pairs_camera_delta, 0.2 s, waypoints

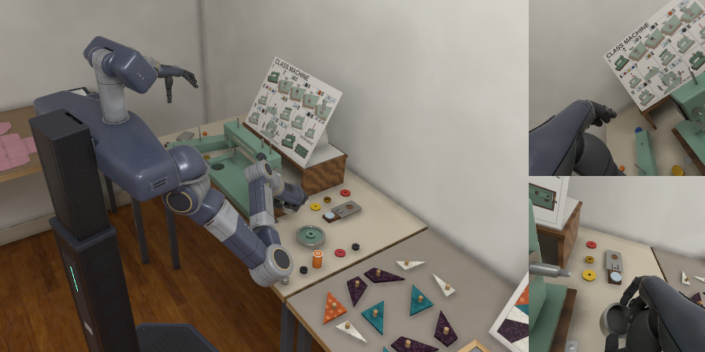R 82 104 1648, -5 65 76, 98 -11 16, 28, tips 16 18 107, 16 77 108, 7 45 63, -10 43 56, -22 42 51. L -311 -317 1857, 25 71 65, -79 54 -29, 96, tips 15 12 123, 21 -106 124, 4 -106 125, -13 -107 122, -28 -104 102. Base. Camera 1879, 1 -83 -56

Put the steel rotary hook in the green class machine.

R: position x=-51 y=-12 z=+10 rotation rx=-0.6 ry=+0.5 rz=+1.0 grip=-15 thumb thumb_x=+0 thumb_y=+8 thumb_z=-3 index index_x=+1 index_y=-9 index_z=-3 middle middle_x=+0 middle_y=+0 middle_z=+0 ring ring_x=+0 ring_y=+0 ring_z=+0 little little_x=+0 little_y=+0 little_z=+0 | L: position x=+0 y=+0 z=+0
